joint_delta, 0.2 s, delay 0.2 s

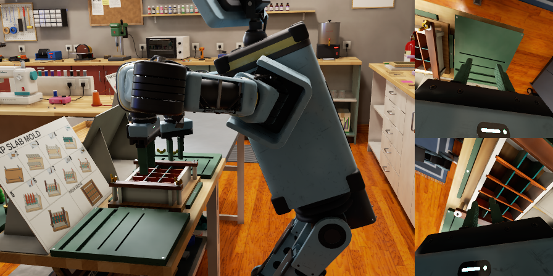R joints 101 24 -87 121 -100 94 -34, 358 -54 112, 0 0 -100, 76 65 1, 24. L joints 138 62 -114 136 -81 82 -109, 347 256 183, -1 0 -100, 0 100 0, 50. Torso joints 445. Base. Camera -27 1306 555, 19 -95 -26, -98 -19 -2

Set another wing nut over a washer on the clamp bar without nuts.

R504670508525511480226500 L500499500500500500500500
